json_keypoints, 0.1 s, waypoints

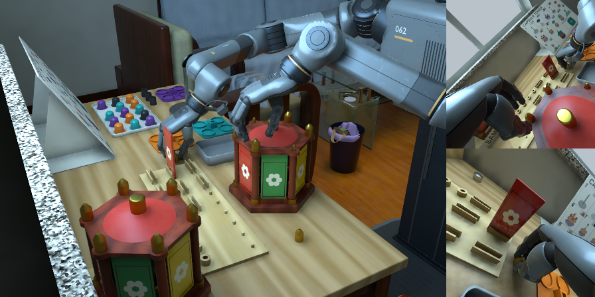R 708 -255 19, 8 -1 -100, 98 -20 8, 6, tips 16 36 123, 24 58 125, 6 58 125, -13 51 121. L 643 33 199, 7 -3 -100, -89 45 -8, 35, tips 17 -21 124, 26 -73 125, 6 -72 125, -15 -73 121. Base. Camera 1121 753 627, -42 -77 -48, -87 50 -3
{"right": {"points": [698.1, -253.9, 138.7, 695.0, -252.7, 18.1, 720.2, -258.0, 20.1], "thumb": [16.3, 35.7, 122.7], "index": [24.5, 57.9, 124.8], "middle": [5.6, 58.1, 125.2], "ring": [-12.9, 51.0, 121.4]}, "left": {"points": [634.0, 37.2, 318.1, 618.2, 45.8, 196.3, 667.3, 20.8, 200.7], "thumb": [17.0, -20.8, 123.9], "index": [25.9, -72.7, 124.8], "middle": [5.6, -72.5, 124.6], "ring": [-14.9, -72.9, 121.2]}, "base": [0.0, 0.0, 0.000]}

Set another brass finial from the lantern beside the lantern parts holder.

{"right": {"points": [697.4, -253.1, 136.0, 697.5, -252.5, 15.6, 717.0, -256.6, 17.3], "thumb": [22.5, 69.2, 104.9], "index": [22.5, 35.2, 113.9], "middle": [5.6, 45.2, 118.9], "ring": [-13.1, 51.0, 121.4]}, "left": {"points": [634.8, 37.6, 317.9, 618.0, 46.2, 196.1, 667.9, 21.1, 200.3], "thumb": [17.1, -20.9, 123.9], "index": [25.9, -73.3, 125.0], "ring": [-14.6, -72.2, 121.1]}}
